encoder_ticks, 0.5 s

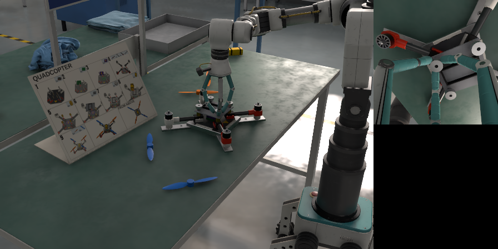R joints 83 -8 -81 94 79 -102 166, 456 242 87, 0 -1 -100, 41 -91 0, 20, tips 0 -14 199, 14 8 199, -17 9 199. Torso joints 298. Base. Camera 52 1594 817, 32 -81 -49, -93 -36 0
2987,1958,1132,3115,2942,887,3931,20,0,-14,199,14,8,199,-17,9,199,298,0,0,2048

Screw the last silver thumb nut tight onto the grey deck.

3020,1972,1106,3129,2973,920,3283,29,0,-19,199,17,11,199,-19,11,199,298,0,0,2048
